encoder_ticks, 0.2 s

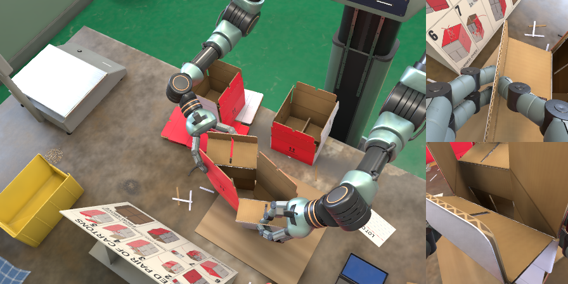R joints 8 18 84 84 -69 19, 553 -158 194, 39 85 -36, 88 -46 -13, 104, tips 0 -61 146, 12 60 147, -12 60 147. L joints 38 -5 64 35 -81 35, 671 46 224, 28 -64 -72, -87 -49 10, 0, tips 0 7 144, 12 -6 146, -12 -6 146. Torso joints 893. Base. Camera 943 203 1151, -37 -36 -85, -55 83 -12
2138,2252,3006,3006,1258,2260,104,0,-61,146,12,60,147,-12,60,147,2476,1993,2778,2451,1121,2448,0,0,7,144,12,-6,146,-12,-6,146,893,0,0,2048

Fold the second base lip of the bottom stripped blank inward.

2140,2239,3009,2998,1216,2270,104,0,-62,146,12,60,147,-12,60,146,2461,2000,2810,2448,1113,2515,0,0,-20,128,12,24,125,-12,18,133,893,0,0,2048
